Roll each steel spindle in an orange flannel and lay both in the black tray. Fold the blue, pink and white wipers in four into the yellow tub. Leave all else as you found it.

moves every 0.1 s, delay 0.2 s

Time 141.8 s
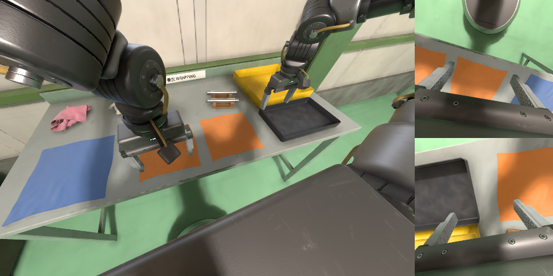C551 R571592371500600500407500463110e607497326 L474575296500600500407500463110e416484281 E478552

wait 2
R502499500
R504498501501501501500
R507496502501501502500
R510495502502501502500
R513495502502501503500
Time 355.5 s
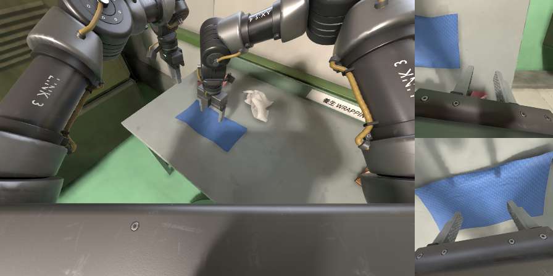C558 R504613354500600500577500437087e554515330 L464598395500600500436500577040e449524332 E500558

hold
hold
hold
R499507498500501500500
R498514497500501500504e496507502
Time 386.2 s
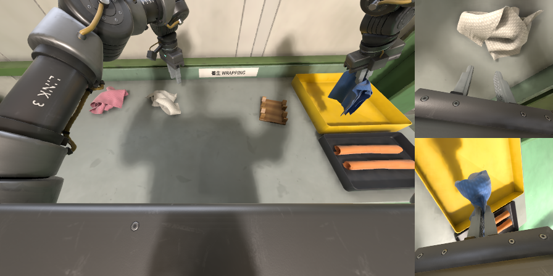C558 R645580365551586499586449496004e615503308 L464598395500600500436500577040e449524332 E500558

R549505507500497497500
R548508507
R548511506
R546513505
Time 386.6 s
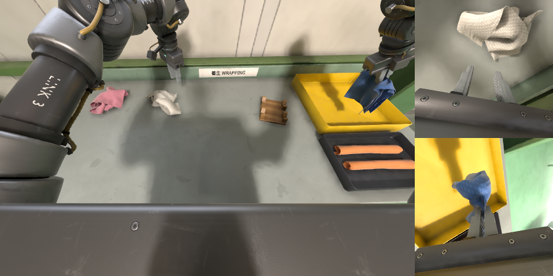C558 R666581368557582501582443502004e620511309 L464598395500600500436500577040e449524332 E500558

R540517505
R532520506e495540515
R521521505e495536513
R511519502e496527509
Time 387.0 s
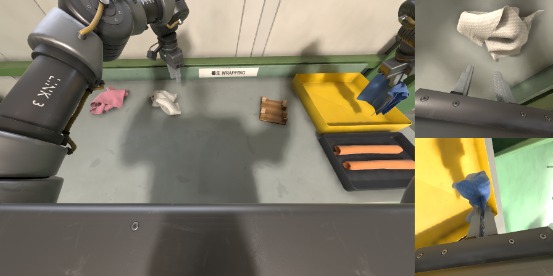C558 R685586369557582501582443502004e621523314 L464598395500600500436500577040e449524332 E500558

R504510501e498513504
Re498505502
hold
hold
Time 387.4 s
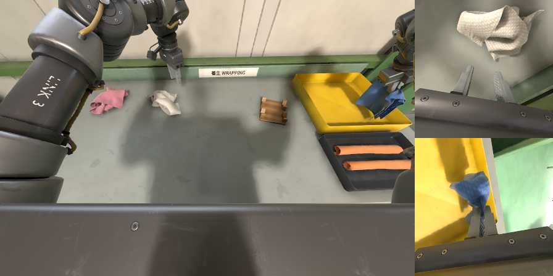C558 R691594370557582501582443502004e619535318 L464598395500600500436500577040e449525332 E500558

hold
R500500500500499499500
hold
R500499500500500500500
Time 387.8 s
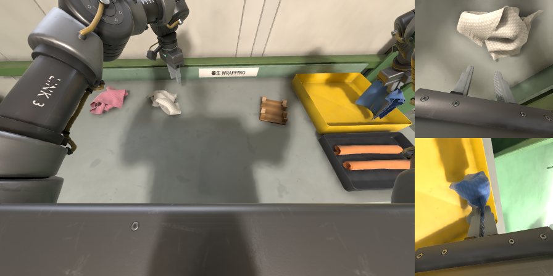C558 R691594370557582501582443502004e619535318 L464598395500600500436500577040e449524332 E500558

hold
hold
hold
hold
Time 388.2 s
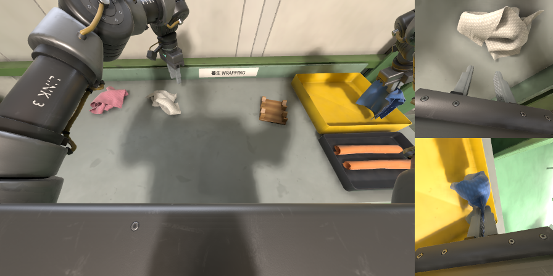C558 R691594370557582502582443502004e619535318 L464598395500600500436500577040e449524332 E500558

hold
hold
hold
hold
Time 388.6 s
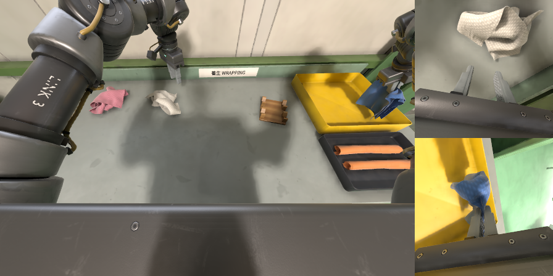C558 R691594370557582502582443502004e619535318 L464598395500600500436500577040e449524332 E500558

hold
R496505499
R492510500
R486513500e513500490
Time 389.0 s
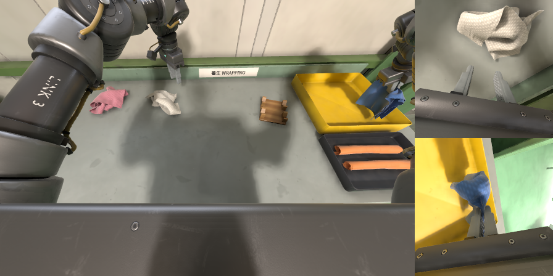C558 R691594370557582502582443502004e619535318 L464598395500600500436500577040e449524332 E500558

R482514500500499500500e514499489
R479513499
R476512499
R476511498
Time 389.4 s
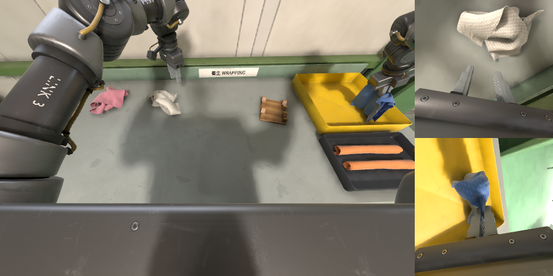C558 R686599370558582502582442503004e624534314 L464598395500600500436500577040e449525332 E500558

R476512499
R477513499
R477513499
R477514498
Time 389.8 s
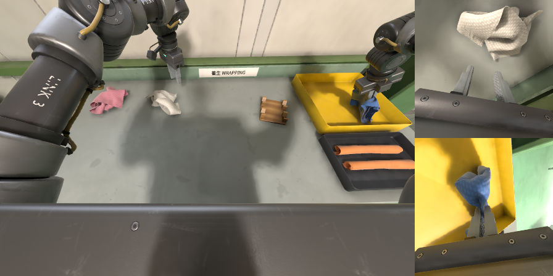C558 R676604370558582502582442503004e627533311 L464598395500600500436500577040e449524332 E500558

R477514498
R478514499
R478514499
R478514499e494503506
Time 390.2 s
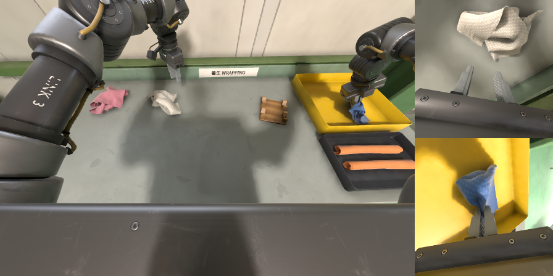C558 R666610370558582502582442503004e627535312 L464598395500600500436500577040e449524332 E500558

R478514499
R477513499
R477513499
R479512500e491501507
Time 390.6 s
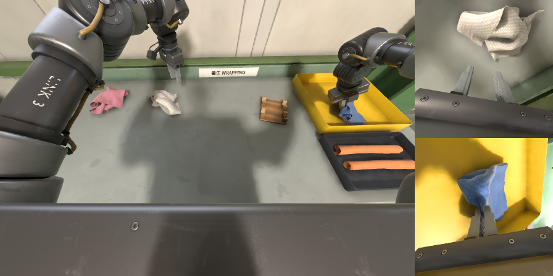C558 R657616369558582502582442503004e625536313 L464598395500600500436500577040e449524332 E500558

R481510499
R485507499
R489506499
hold
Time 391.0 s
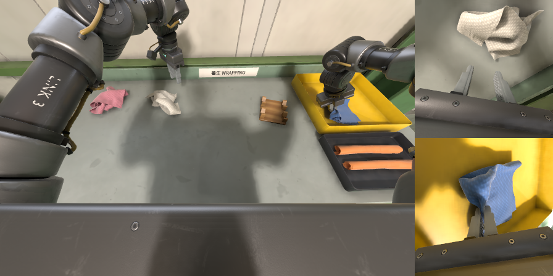C558 R648621369558582502582442503004e621537316 L464598395500600500436500577040e449524332 E500558

hold
R500501500
hold
R500499500500500499510
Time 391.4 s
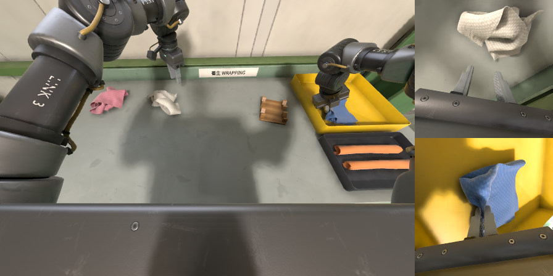C558 R645622369557582502582443503004e621538317 L464598395500600500436500577040e449525332 E500558

R499496500
R497492500499500498500
R498493500e494495504
Re496495502
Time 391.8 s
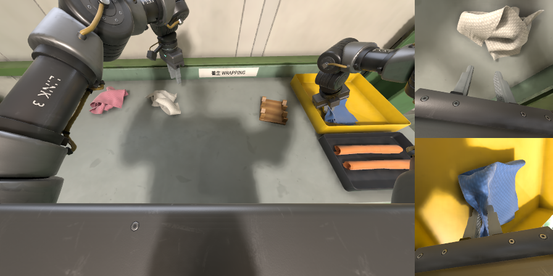C558 R645621369557582502582443503014e621538317 L464598395500600500436500577040e449525332 E500558

hold
hold
hold
hold
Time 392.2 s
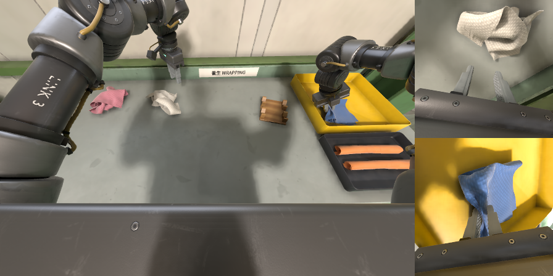C558 R645620369558581501581442503014e619536318 L464598395500600500436500577040e449524332 E500558

hold
R496495499500501500504
R491491498501501501506e498490500
R485486499e494482501
R481484499e491481502
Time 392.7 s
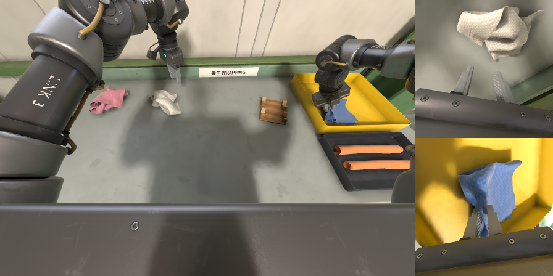C558 R644619369558581501581442502015e619536318 L464598395500600500436500577040e449524332 E500558

R479482499e487480504
R480483499e487480503
R480483499e487481503
R481483498e489484502
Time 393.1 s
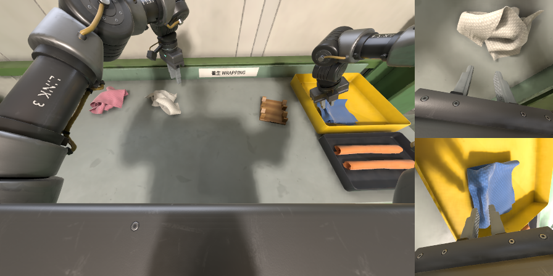C558 R636612368558582502582442502020e616528319 L464598395500600500436500577040e449525332 E500558

R481483498e488484502
R480483498e487482501
R480483497e486481501
R480483495500500500503e486481500
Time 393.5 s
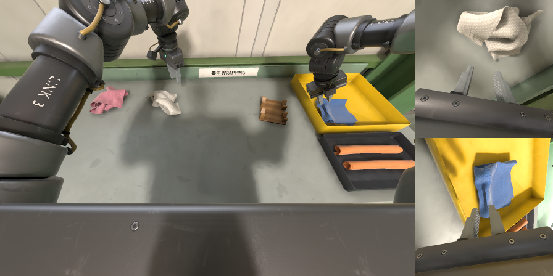C558 R628605368558582502582442502020e611521319 L464598395500600500436500577040e449525332 E500558

R480483494e487482499
R480484494e487483499
R480484494e486482499
R480485494e485482499
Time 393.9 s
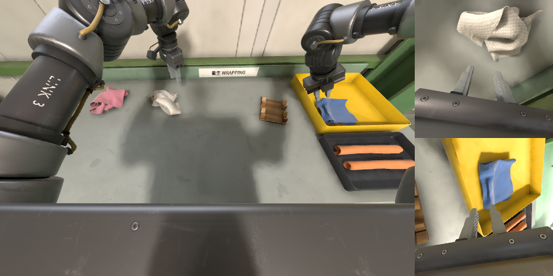C558 R620598366558582502582442502023e605513319 L464598395500600500436500577040e449524332 E500558

R481485495e484482498
R484487495e483483498
R487490496e485485497
R491493497e489489498
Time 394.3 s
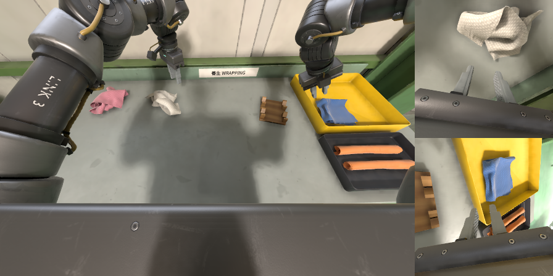C558 R612592364558582502582442502023e599505319 L464598395500600500436500577040e449525332 E500558

R495496498
hold
hold
hold
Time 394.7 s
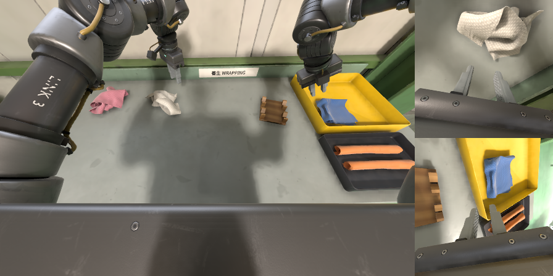C558 R608590363558582502582442502023e595501318 L464598395500600500436500577040e449525332 E500558

R496500498499504502503 L494500499
R491499495499508505500 L487500498
R484499493499511508500e495496499 L480500497
R481499491498514509505e493494499 L476500497500500500497
R479498490498515510500e495496500 L474500496
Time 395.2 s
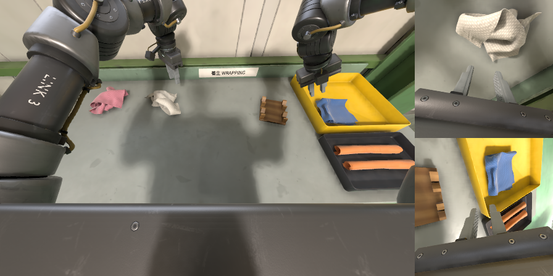C558 R606590362555584498584445498024e594501318 L462598394500600500436500577040e446524333 E500558

R479499491498515510500e500500500 L474500496
R480499491498515510500e500499499 L475501496500499500500
R480499491498516510503e500497498 L475500496
R479498491498516510500e503497497 L474500496
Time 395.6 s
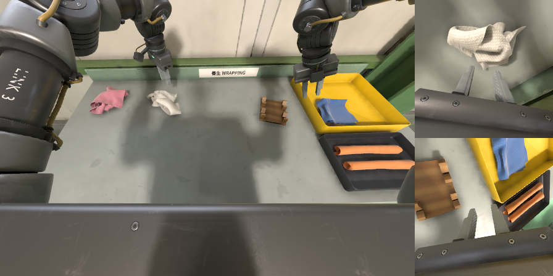C558 R598589358541590486588457481029e593499318 L452599393500600500436500577037e435521333 E500558

R478498490498516510500 L474500496500500500497
R479498491499516510500 L474501496
R480498492499515510504 L475500496
R479498492498515511500 L474500496
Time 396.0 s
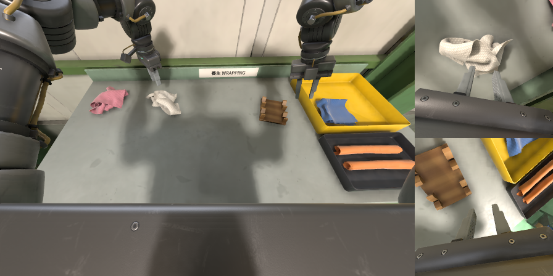C558 R590589354524594476587469462032e594499317 L441599391500600500435500576034e424520332 E500558

R479498492498515511500 L474500496
R478498492498516510500 L473501496
R478498492498516510503 L475501496500499500497
R479498492498515510500 L475500496
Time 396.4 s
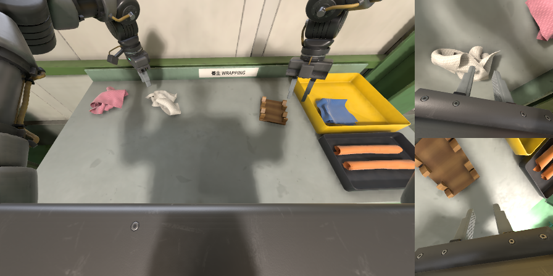C558 R581588351503596471580480443036e601501315 L430599390500600500435500576034e415519330 E500558

R479497492498515510500 L475500496
R479497493498516510500 L475500496
R479497493499516511504 L474502496
R479497493499515511500 L474503496
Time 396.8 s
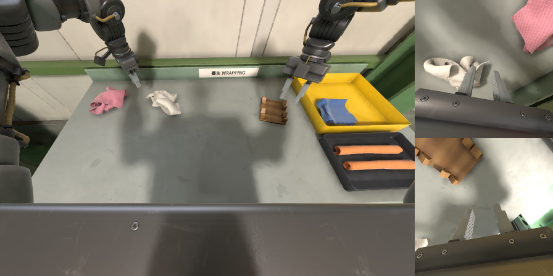C558 R572587348483594470568489427039e610505313 L419599388500600500435500576031e408519328 E500558

R479497493498515511500 L475505496
R479497494498516510500 L476507495500500500497
R479496494498516510503 L476509495
R480496494498515510500 L477510495e487502495
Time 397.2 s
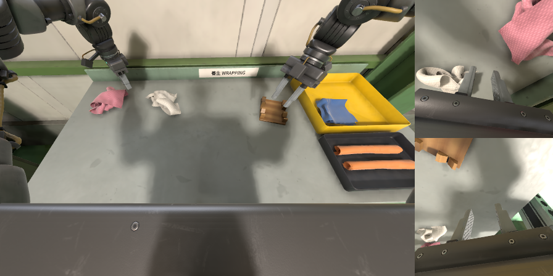C558 R562586345463589474551496414043e622513309 L409601387500600500435500576031e401520326 E500558

R480496494498515511500 L476509495
R480496495498516511500 L477509495
R480496495498516510503e518517486 L477509495
R481497495499514509500 L478509496
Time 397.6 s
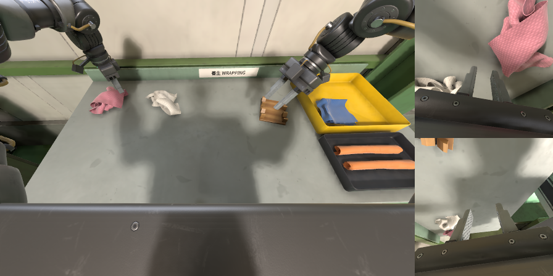C558 R554584343446582482530499405046e631522304 L399605385500600500435500576028e395521324 E500558

R483497495499512509500 L480508496
R488497497499510507500 L485506497
R492498498499507505500 L490504497
R496499499499504503500 L495502498
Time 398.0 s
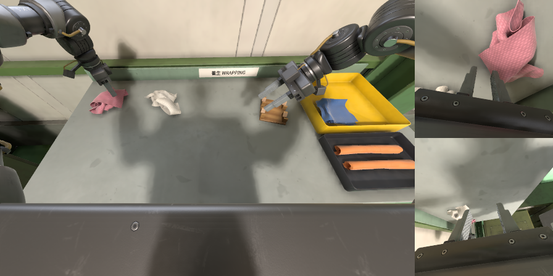C558 R546582341433574494510500400049e638529298 L390608383500600500435500576028e390523322 E500558

hold
hold
L500500500
L500501500500500500494
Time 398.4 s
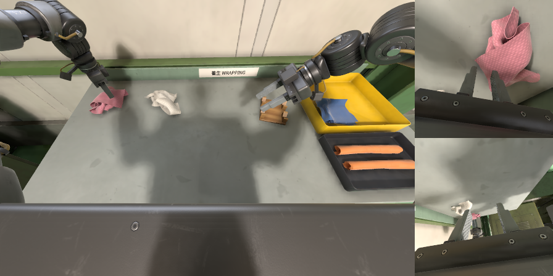C558 R544582340429570498503499400049e640531297 L387609382500600500435500576028e389524321 E500558

L502510499500498500500
L505519498500497500492
L505524498500497500500
L504524499500497500500
L502524499
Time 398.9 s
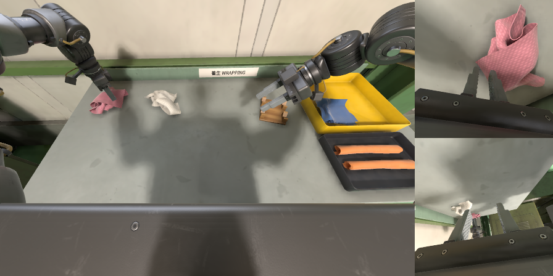C558 R544582340429570498503499400049e640531297 L388615382500600500433500574020e388527321 E500558

L502523499
L501514499
L500505499
hold
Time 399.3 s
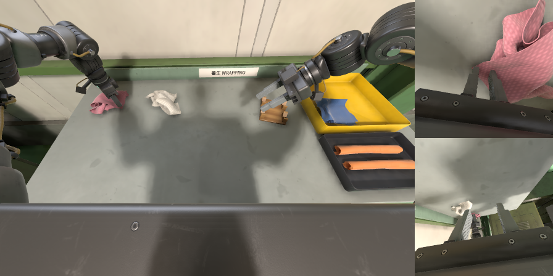C558 R544582340429570498503499400049e640531297 L389624381500600500431500573020e388533322 E500558

hold
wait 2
L501501498
L505504495
L506505494
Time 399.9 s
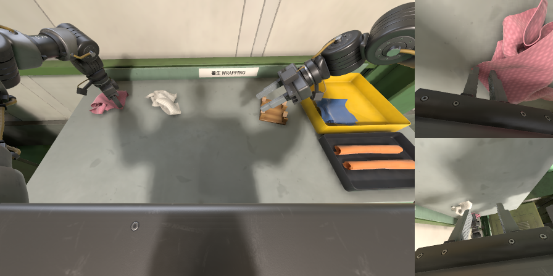C558 R544582340429570498503499400049e640531297 L389625381500600500431500573020e387534322 E500558

L504505496
L501503499500500500497
L500504500500500500509
hold
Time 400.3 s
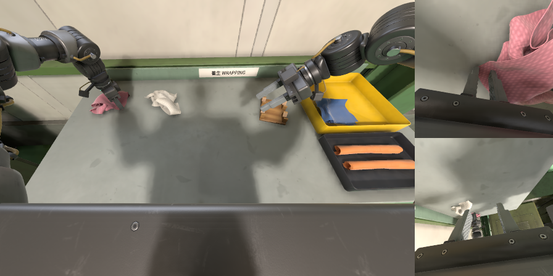C558 R544582340429570498503499400049e640531297 L390626380500600500431500572020e386534322 E500558

hold
hold
L500503499
hold
hold
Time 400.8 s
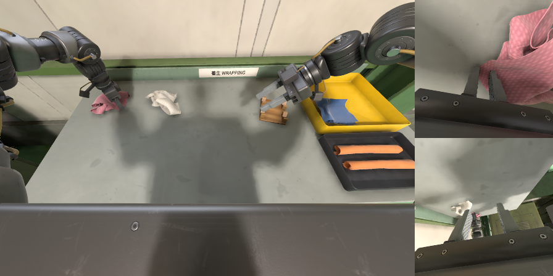C558 R544582340429570498503499400049e639531297 L390626380499600501431499572019e385534322 E500558

L500504500499500499496
hold
hold
L500503499
L500504499499500500497
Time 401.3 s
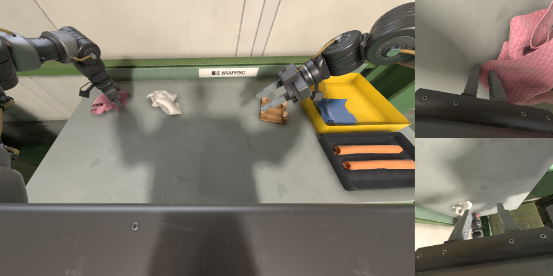C558 R544582340429570498503499400049e639531297 L390626380500600500431500572015e386534322 E500558

hold
L500503499500500500497
hold
L500504499499500499497
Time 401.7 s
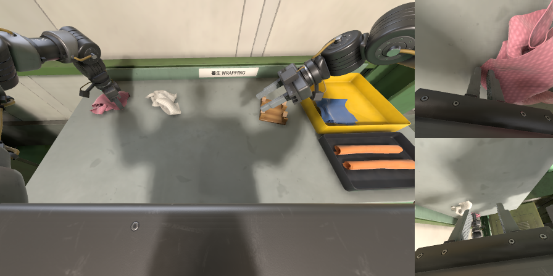C558 R544582340429570498503499400049e639531297 L390626380499600500431499572013e386534322 E500558

hold
L500504499499500500505
hold
R499500500 L500503499500500499495
